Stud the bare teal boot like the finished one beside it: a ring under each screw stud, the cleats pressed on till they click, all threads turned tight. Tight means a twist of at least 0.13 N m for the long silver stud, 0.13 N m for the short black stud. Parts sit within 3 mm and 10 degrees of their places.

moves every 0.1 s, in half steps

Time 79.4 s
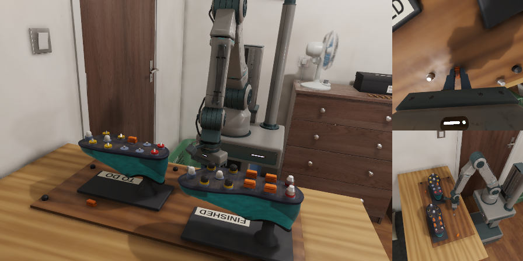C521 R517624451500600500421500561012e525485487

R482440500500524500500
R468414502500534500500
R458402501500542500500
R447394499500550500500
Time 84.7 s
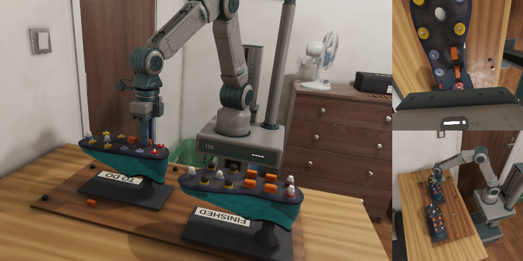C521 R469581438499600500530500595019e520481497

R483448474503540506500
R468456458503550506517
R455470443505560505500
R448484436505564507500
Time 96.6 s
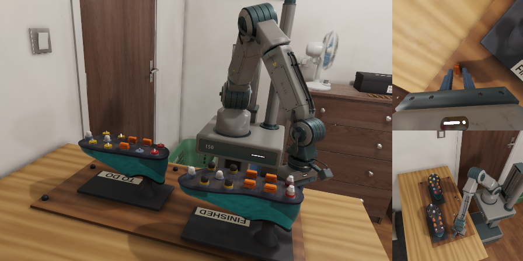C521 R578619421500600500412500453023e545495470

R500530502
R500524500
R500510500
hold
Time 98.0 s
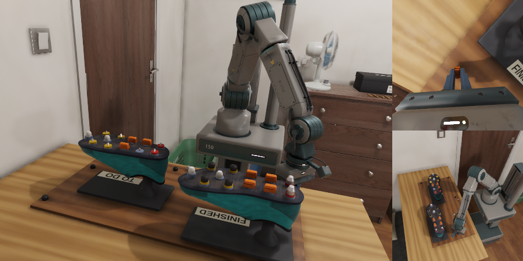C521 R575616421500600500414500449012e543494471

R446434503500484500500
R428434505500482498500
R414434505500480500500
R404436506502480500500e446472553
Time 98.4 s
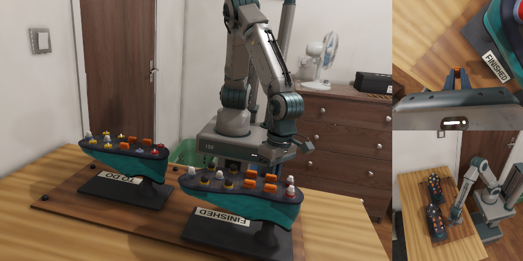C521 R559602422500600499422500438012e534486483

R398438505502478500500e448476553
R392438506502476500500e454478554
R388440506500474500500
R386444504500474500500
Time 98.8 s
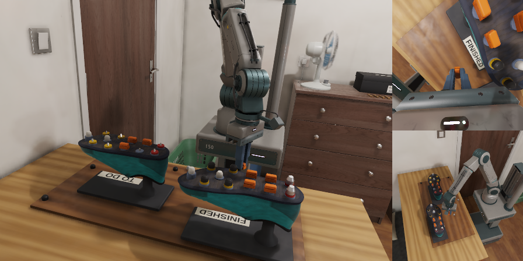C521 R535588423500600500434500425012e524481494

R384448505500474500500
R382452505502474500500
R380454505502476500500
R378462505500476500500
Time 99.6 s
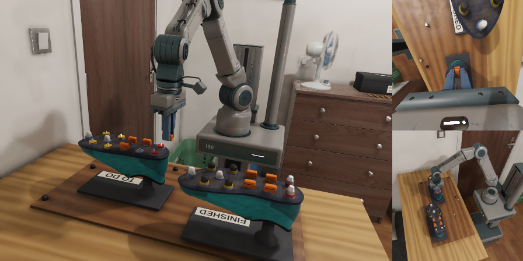C521 R483573425500600500465500407012e508483505

R400500507500484500500e446526503
R416504506500486500500e454526502
R434506506498490500500e466520500
R464504503
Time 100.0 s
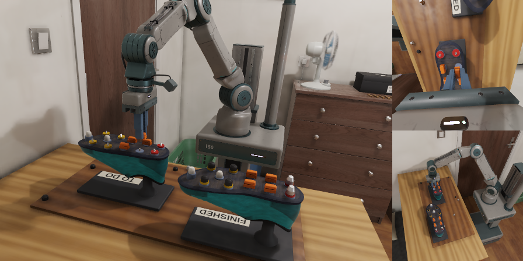C521 R466574427500600500473500404012e498488505

R488500500500498500500
hold
R502500500
hold
hold
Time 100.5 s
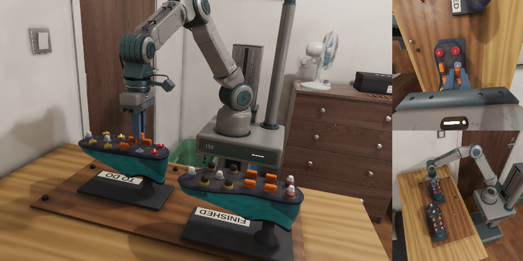C521 R466574426501600500474500404012e497488505

hold
R502500500
hold
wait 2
R500518500
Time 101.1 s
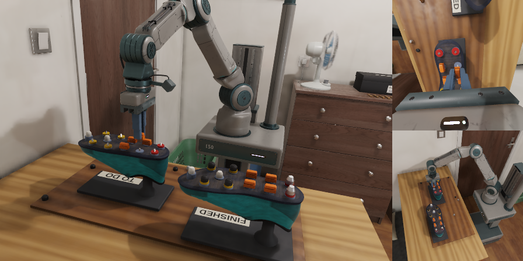C521 R466574426501600500473500404012e497488505

R500536500
R500536500
R500526500
R500520500
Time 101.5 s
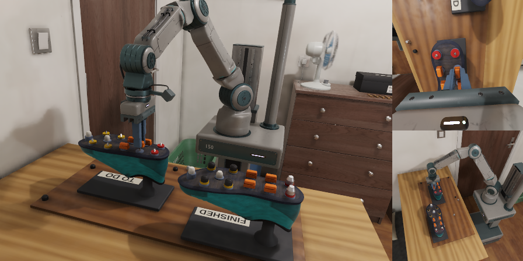C521 R466581426501600500473500404012e495490503

R500516500
R500512500
R500508500
R500506500
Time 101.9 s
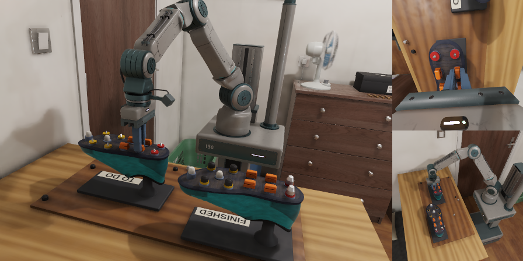C521 R466583426500600500473500404012e495491503

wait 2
R502514500
R502522500
R502530500
R502536502
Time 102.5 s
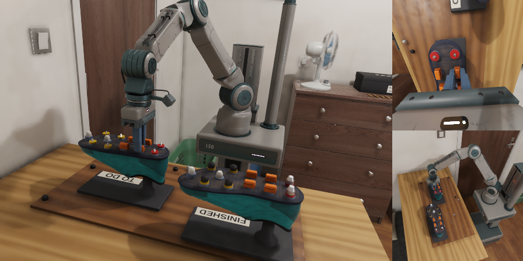C521 R466583426500600499473499404012e495490503

R500536502
R500534502
R500522502
R500512502
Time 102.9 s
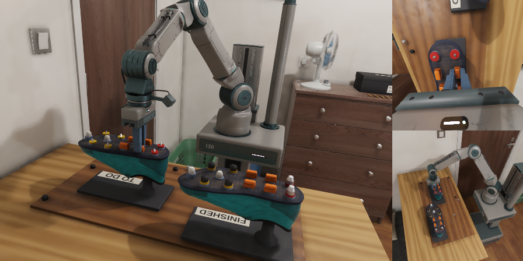C521 R466583426500600499473499404012e495490503

R500508502
hold
hold
R502502500
R502498500
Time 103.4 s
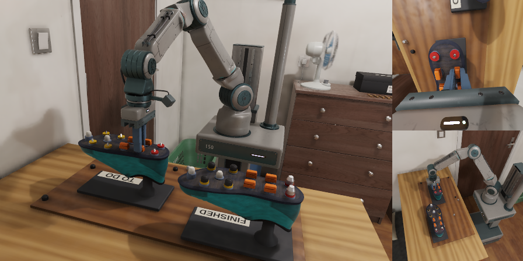C521 R466583426500600500473500404012e495490503

hold
hold
R502498500500500500510
R500498500500500500507
hold
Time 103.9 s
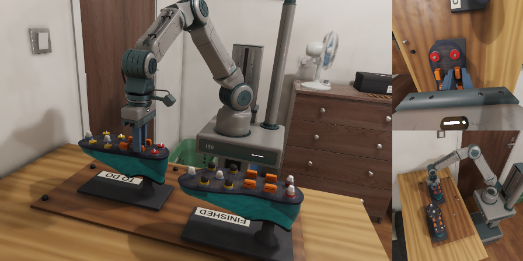C521 R466583426500600500473499404019e495490503

hold
R500500502
hold
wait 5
R498500498
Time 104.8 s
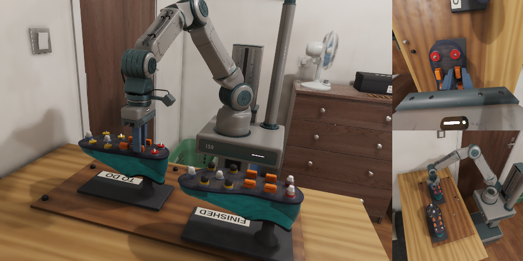C521 R466583427500600500473500404019e495490503

hold
hold
hold
R502476504
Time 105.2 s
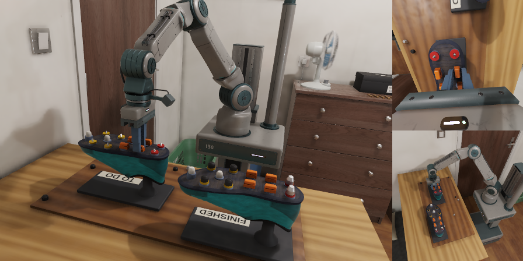C521 R466583426500600500473500404019e495490503

R505454511
R514448529500500498500
R522460548500500498509
R530474565
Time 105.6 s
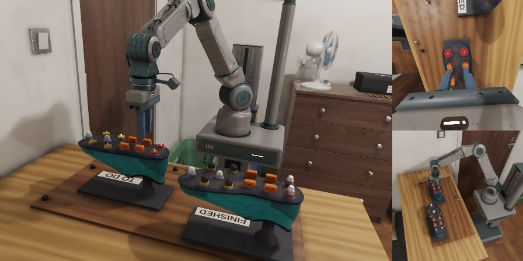C521 R469574432501600500473500404028e501485509

R538488576500498498500
R538506582
R537526584
R538546578
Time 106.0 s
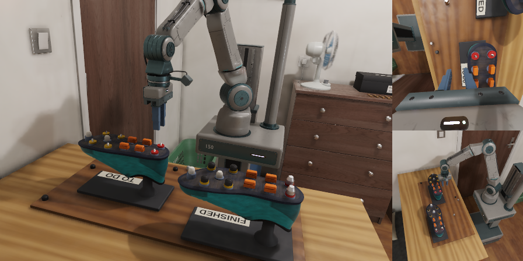C521 R478576452501600499474499403028e513476520

R535562570
R530578563502498500500
R527590557
R526598549
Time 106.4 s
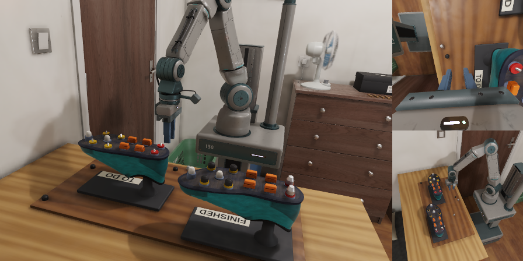C521 R484594465501600500475500403028e516475522

R524600543500500502500e454518488
R519596536e449524478
R514588529e454528468
R513574521500498502500
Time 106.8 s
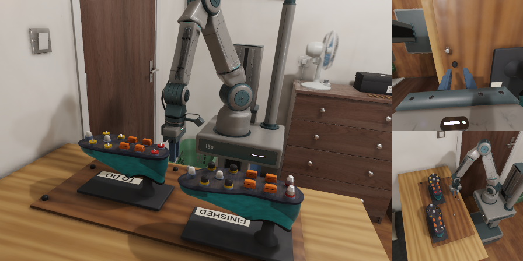C521 R488614472501600500475500403028e505480518

R510558517
R505532509
hold
R500500500
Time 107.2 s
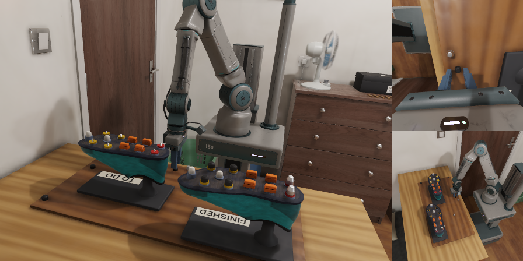C521 R489620474500600500476500403028e502483513

hold
R500502500
R498514500
R498524500
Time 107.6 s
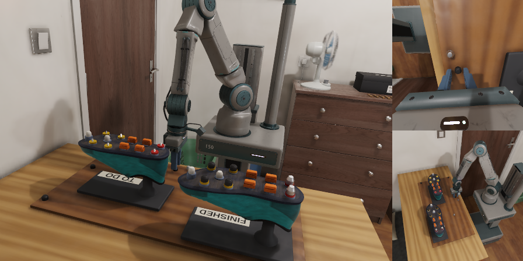C521 R489622474500600500476500403028e501483512

R500520498
R500508500
R500502500
hold
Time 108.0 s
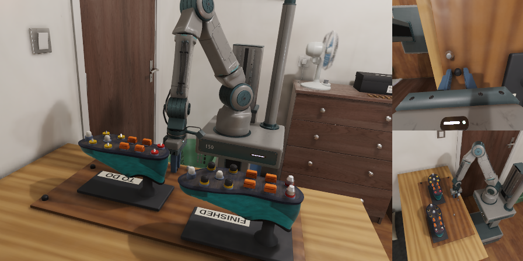C521 R489624474500600500476500403028e500485510

hold
R500500500500500500472
hold
hold
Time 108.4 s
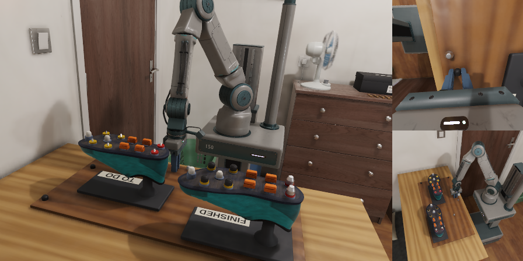C521 R489624474500600500476500403017e500485509

hold
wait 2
R494470497500492500500
R485436492500482500500
R474412485500474500500
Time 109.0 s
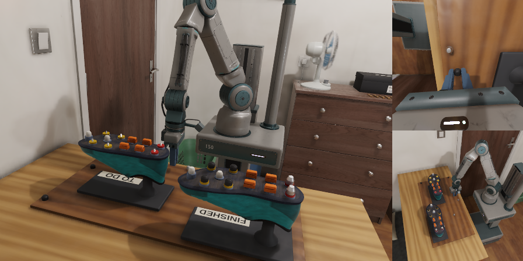C521 R487615472500600500485500401017e502482515

R463402478500468498500
R452394470502462498500
R443392465500458500500
R436398460500456500500
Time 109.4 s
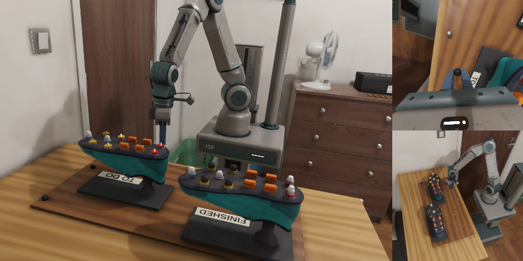C521 R476592466499600500513500401017e508477525

R430406456500456500500
R426418455500456498500
R424432453500458498500
R424454453500462500500
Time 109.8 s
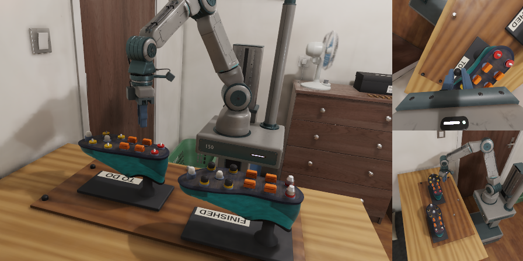C521 R460575456500600500544500410017e502480526

R428472453500464500500
R438492457500470500500
R449506464500478500500
R471508479500488500500
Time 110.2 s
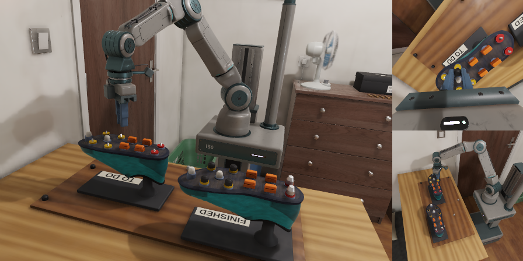C521 R448574447501600500561500420017e490488522

hold
hold
hold
R500516500
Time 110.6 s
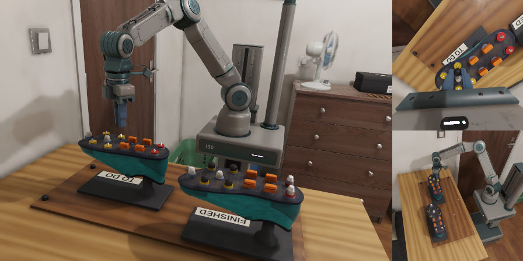C521 R448574447500600500561500421017e489489521

R500528500
R500530498
R500522498
R500516500
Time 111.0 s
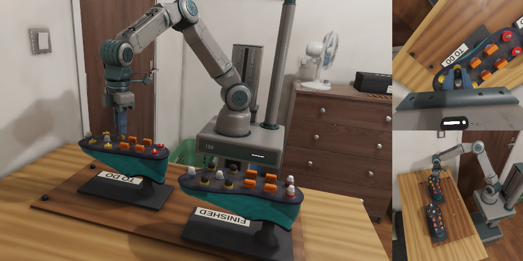C521 R448580447501600500561500421017e487491520

R500512500
R500510500
R500508500
R500504500
hold
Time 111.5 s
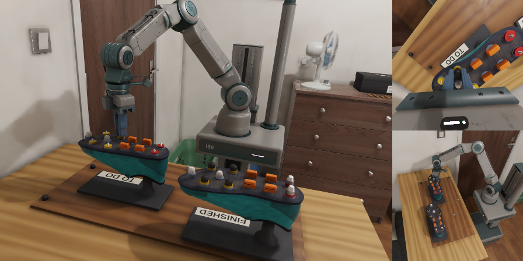C521 R448582447500600500561500421017e486491520

hold
R500504500500550502500
R500504502500600502500e520488483
R500504502500620502500
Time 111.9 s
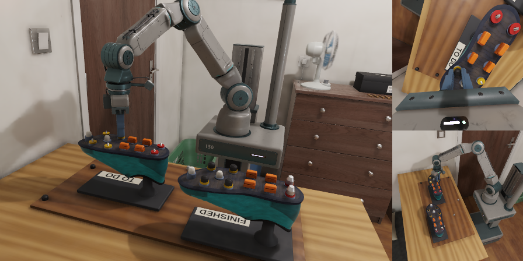C521 R448582447500600499519499402017e489490518

R500504502500622500500
R500504502502622500500
R500504500502622502500
R500504500502622502500
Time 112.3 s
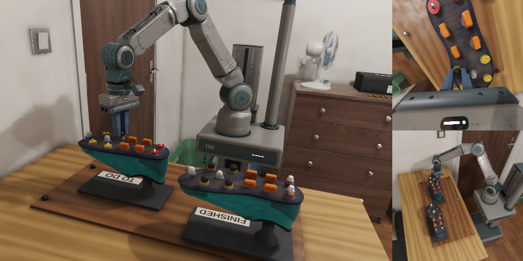C521 R448582447500600499444500417017e494487514

R500502500502622500500
R500502500500622500500
R500502500500622500500
R500502500502622500500
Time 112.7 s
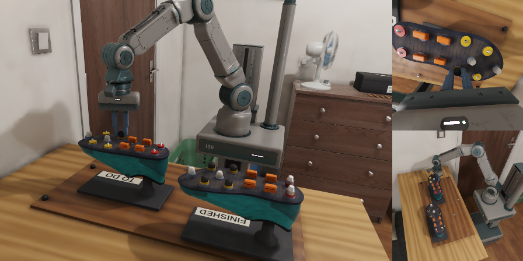C521 R448582447500600499400500493017e499486509

R500502500502622500500
R500502500500622502500e514498484
R500502500500620502500
R500502500500620500500
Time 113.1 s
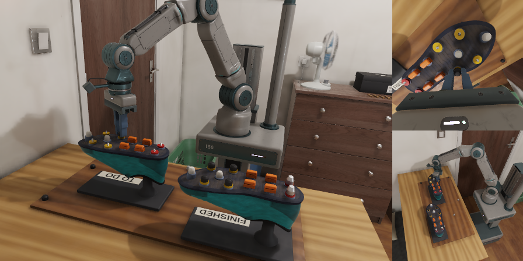C521 R448582447500600500441500581017e503485505

R500502500500622500500
R500502500500622500500
R500502500502620500500
R500502500502620500500
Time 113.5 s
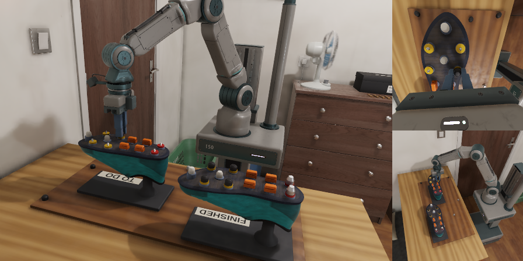C521 R448582447500600500516500599017e507485501

R500502500500620500500
R500500500500620500500
R500500500502622500500
R500500500502622500500
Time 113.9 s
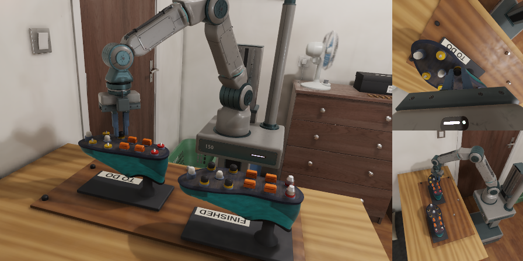C521 R448582447500600500587500549017e511485496

R500500500502616500500
R500500500502588500500
R500500500500546500510
R500500502500478500507e491498511
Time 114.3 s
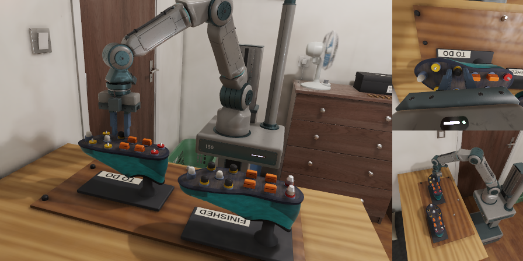C521 R448582447500600500599500488027e514486493

R500500502500416500500
R498498502500388500500
R500500500500382500500
R500500498500382500500
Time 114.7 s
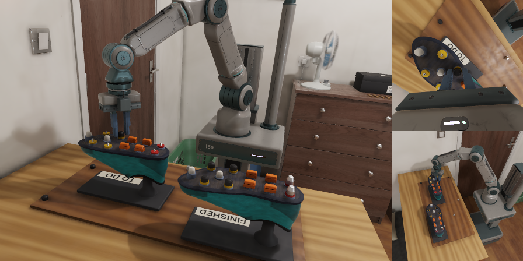C521 R448582447500600500575500566024e510485497

R500500500500384500500
R500498500500384500500
R500500500500382498500
R500500500500382498500
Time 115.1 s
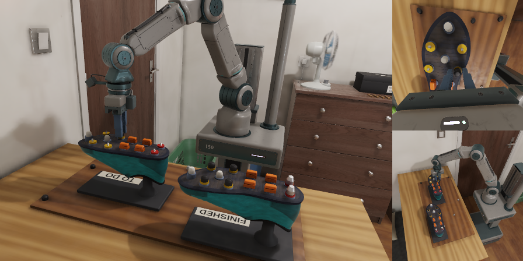C521 R448582447500600500498500600024e507485501

R500500500500384500500
R500500500500384500500e479500523
R500500500500382500500
R498500500500382498500
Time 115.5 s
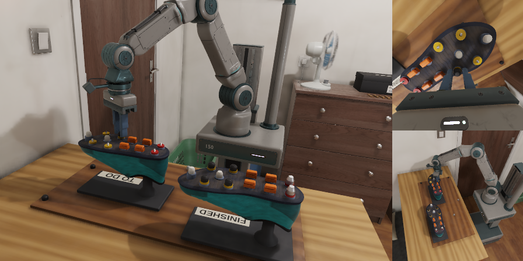C521 R448582447500600500422500563024e503485505

R502500500500384498500
R502500500500384500500
R500500502500382500500
R500500500500382498500
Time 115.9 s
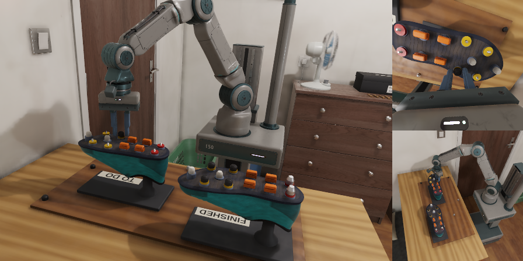C521 R448582447500600500402500480024e499485509

R500500500500384498500
R500500500500384500500e475508523
R500500500500390500500
R500500500500432500500
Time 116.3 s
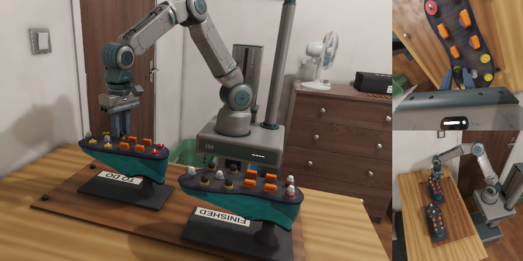C521 R448582447500600500446500416024e494487513

R500500500500476500476
hold
hold
hold
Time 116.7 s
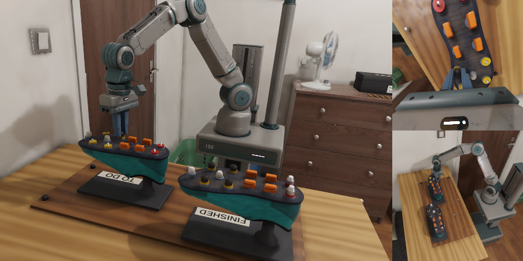C521 R448582447500600500450500413016e494487514

hold
hold
R500500500500548500500
R500500500500596500500
R500500500500616500500
